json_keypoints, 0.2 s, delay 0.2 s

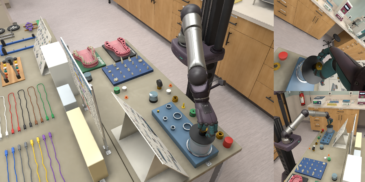R 354 651 182, 0 0 -100, 9 100 0, 39, tips 14 19 124, 23 73 125, 7 73 125, -10 42 58, -21 41 52. Base. Camera 793 1080 923, -23 -70 -67, -94 35 -5
{"arm": {"points": [354.5, 651.6, 301.9, 351.8, 622.2, 181.9, 357.0, 680.7, 181.8], "thumb": [14.1, 19.1, 124.4], "index": [23.2, 73.0, 125.5], "middle": [6.6, 72.5, 124.8], "ring": [-9.9, 41.8, 58.0], "little": [-21.5, 40.8, 52.1]}, "base": [0.0, 0.0, 0.000]}

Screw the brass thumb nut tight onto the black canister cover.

{"arm": {"points": [335.1, 636.5, 301.1, 332.6, 607.1, 181.2, 337.6, 665.4, 181.1], "thumb": [15.5, 20.1, 123.9], "index": [23.4, 73.6, 125.1], "middle": [6.6, 74.5, 124.8], "ring": [-9.9, 41.2, 63.9], "little": [-21.6, 39.5, 56.6]}, "base": [-0.2, 0.0, 0.001]}
